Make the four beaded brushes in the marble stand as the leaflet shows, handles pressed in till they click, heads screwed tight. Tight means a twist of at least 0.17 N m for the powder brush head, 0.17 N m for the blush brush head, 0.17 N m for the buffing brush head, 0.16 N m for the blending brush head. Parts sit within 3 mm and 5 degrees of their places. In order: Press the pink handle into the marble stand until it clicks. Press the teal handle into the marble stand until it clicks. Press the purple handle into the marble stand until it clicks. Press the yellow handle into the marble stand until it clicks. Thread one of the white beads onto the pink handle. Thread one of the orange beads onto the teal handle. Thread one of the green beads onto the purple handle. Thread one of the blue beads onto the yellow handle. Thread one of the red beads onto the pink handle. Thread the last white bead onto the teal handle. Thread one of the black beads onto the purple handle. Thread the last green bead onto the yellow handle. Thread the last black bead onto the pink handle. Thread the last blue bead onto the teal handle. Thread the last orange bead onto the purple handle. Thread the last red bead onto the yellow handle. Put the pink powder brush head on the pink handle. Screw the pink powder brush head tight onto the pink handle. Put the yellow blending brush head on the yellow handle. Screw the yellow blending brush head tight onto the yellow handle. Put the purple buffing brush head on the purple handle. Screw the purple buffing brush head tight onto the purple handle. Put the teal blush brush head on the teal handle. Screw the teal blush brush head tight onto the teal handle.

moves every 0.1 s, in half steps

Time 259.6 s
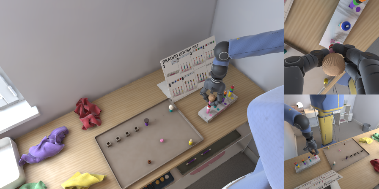C552 R585776451501600500583499445005t500485676i515511676m485514677e678642429

R502494496500598500500
R502494496500598500500e503502499
R502496496502596501500
R500494496502596501500
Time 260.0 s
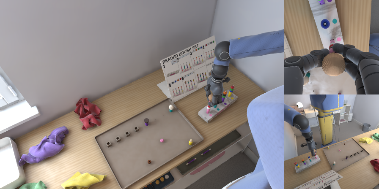C552 R586776452500600501525500403005t500485676i515511676m485514677e680643428

R500494496500598500500t500522489i500487494m500484493e500502500
R500494496500598500500
R500494496500596500500
R500494496500596500500t500521490i500488495e503502499
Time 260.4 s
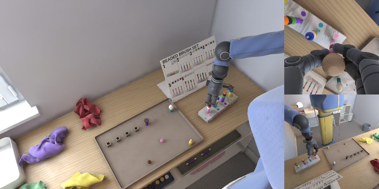C552 R586776451501600501462501408005t500485676i515511676m485514677e680644428

R500494496500596500500
R498494495500596500500
R497494496500596500500e505502498
R497494496502596501500
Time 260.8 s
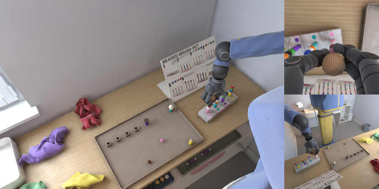C552 R586776451501600500406501465005t500485676i515511677m485514677e680644428

R497494496502594501500
R497494496499594502500e503498499
R499494497499592502500
R496494498500592500500
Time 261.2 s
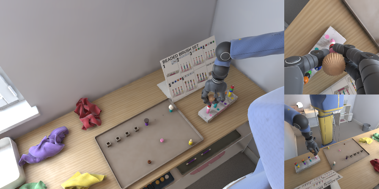C552 R586776450500600500406500535005t500485676i515511677m485514677e681644427

R496494498500594500500
R498494499502592501500
R498494499502592501500e501502498
R498494499500594500500
